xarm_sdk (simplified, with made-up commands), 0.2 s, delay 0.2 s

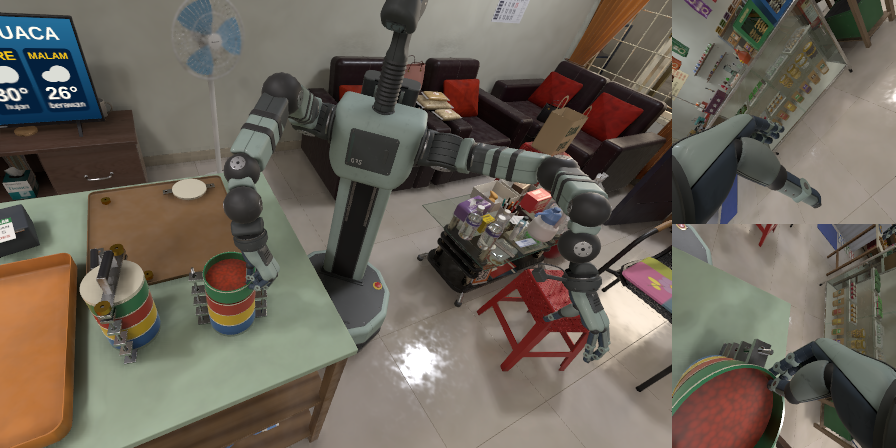R 614 -158 184, 16 -36 -92, 7 93 -36, 0, tips 13 31 104, 22 41 105, 5 40 104, -8 36 47. L 541 519 227, 5 3 -100, -76 -65 -5, 81, tips 13 10 103, 18 -89 104, 3 -89 105, -11 -90 102. Base. Camera 1041 44 810, -74 -8 -67, -24 96 15
right.set_servo_cartesian([613.9, -158.2, 184.2, -158.7, 10.1, 179.8])
right.set_gripper_position(0)
right.move_thumb(13.4, 31.2, 104.2)
right.move_index(22.4, 41.1, 105.2)
right.move_middle(5.3, 40.3, 104.4)
right.move_ring(-8.1, 35.8, 47.0)
left.set_servo_cartesian([540.7, 518.6, 226.7, -177.0, -0.6, -49.8])
left.set_gripper_position(850)
left.move_thumb(12.6, 10.3, 103.3)
left.move_index(17.7, -89.0, 104.3)
left.move_middle(3.4, -89.5, 105.3)
left.move_ring(-10.6, -90.1, 102.1)
base.move(0.0, 0.0, 0.0)

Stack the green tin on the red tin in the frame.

right.set_servo_cartesian([614.4, -157.6, 180.7, -158.6, 9.9, 179.8])
right.move_thumb(15.3, 56.7, 91.7)
right.move_index(15.4, 27.1, 98.2)
right.move_middle(4.3, 32.3, 100.4)
right.move_ring(-8.1, 35.4, 47.3)
left.set_servo_cartesian([541.0, 518.8, 226.5, -176.9, -0.6, -49.8])
